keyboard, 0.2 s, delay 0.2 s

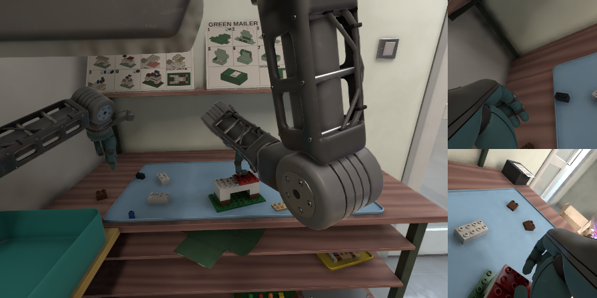R 75 318 639, 0 100 1, 93 0 36, 9, tips 18 29 106, 18 64 108, 7 43 74, -10 40 65. L -363 272 660, 0 100 0, 49 0 -87, 43, tips 15 -18 124, 24 -76 126, 6 -76 125, -10 -40 66. Base. Camera 399, -1 34 94, 100 3 0

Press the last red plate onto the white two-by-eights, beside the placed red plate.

R> x9 index 1 -4 0
